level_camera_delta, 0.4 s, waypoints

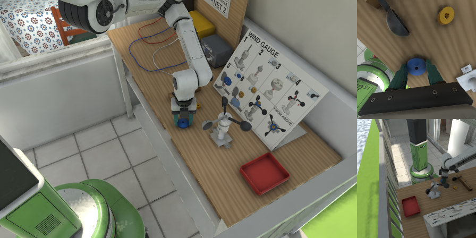R 22 823 665, 0 100 0, 100 0 4, 48. Base. Camera 842, 0 77 64, 100 0 0

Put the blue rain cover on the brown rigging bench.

R500502500500500500513 B500500500
